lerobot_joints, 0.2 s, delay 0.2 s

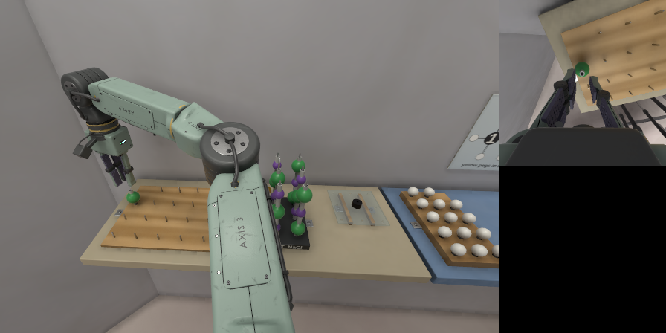R joints -6 108 -88 64 -74 100 -93, 705 394 109, 0 -1 -100, -26 -97 1, 24. Torso joints 605. Camera 243 9 501, 81 8 -58, 9 -100 0
{"j1.pos": -5.9, "j2.pos": 108.3, "j3.pos": -88.3, "j4.pos": 64.2, "j5.pos": -74.3, "j6.pos": 99.6, "j7.pos": -93.3, "grip.pos": 20, "t1.pos": 604.8}

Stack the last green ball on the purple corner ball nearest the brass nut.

{"j1.pos": -5.3, "j2.pos": 106.9, "j3.pos": -88.9, "j4.pos": 65.9, "j5.pos": -75.1, "j6.pos": 97.7, "j7.pos": -92.6, "grip.pos": 20, "t1.pos": 604.9}
